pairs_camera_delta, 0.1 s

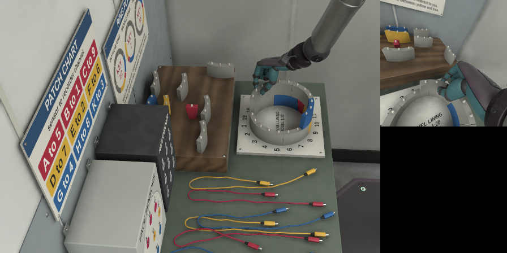R 220 -121 1544, -26 79 56, -65 -57 50, 4, tips 15 33 124, 16 59 126, 7 45 63, -10 43 56, -22 42 51. Base. Camera 1064, -7 -70 -71

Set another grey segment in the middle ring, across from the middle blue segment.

position x=+1 y=+6 z=+5 rotation rx=+0.0 ry=+0.0 rz=-0.1 grip=-4 thumb thumb_x=+2 thumb_y=+11 thumb_z=-3 index index_x=+1 index_y=-11 index_z=-3 middle middle_x=+0 middle_y=+0 middle_z=+0 ring ring_x=+0 ring_y=+0 ring_z=+0 little little_x=+1 little_y=+0 little_z=+0 | base forward=+0 left=+0 turn_left=+0.0
